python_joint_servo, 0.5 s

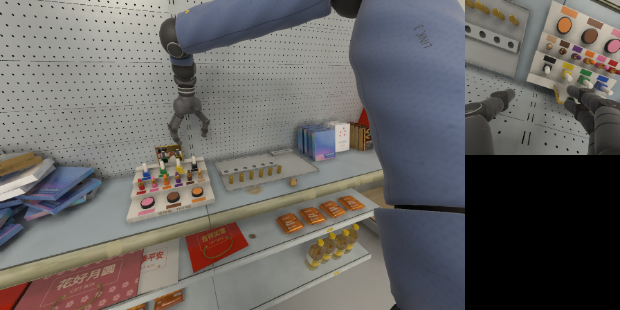R joints 139 19 -124 96 -65 36 58, 801 -55 204, 16 3 -99, -28 96 -2, 94, tips 0 -63 177, 15 55 178, -15 53 178. Torso joints 527. Base. Head -18 28. Camera 143 -32 451, 84 -27 -47, -31 -95 0
arm.servo_j([2.431, 0.326, -2.164, 1.677, -1.136, 0.624, 1.010])
arm.gripper.move(0.094)
arm.move_thumb(0.000, -0.063, 0.177)
arm.move_index(0.015, 0.055, 0.178)
arm.move_middle(-0.015, 0.053, 0.178)
torso.move(0.527)
base.move(0.000, 0.000, 0.000)
head.move(-0.316, 0.487)

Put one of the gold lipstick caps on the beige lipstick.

arm.servo_j([2.484, 0.495, -2.235, 1.771, -1.176, 0.663, 0.573])
arm.gripper.move(0.059)
arm.move_thumb(0.000, -0.044, 0.177)
arm.move_index(0.015, 0.033, 0.178)
arm.move_middle(-0.015, 0.038, 0.178)
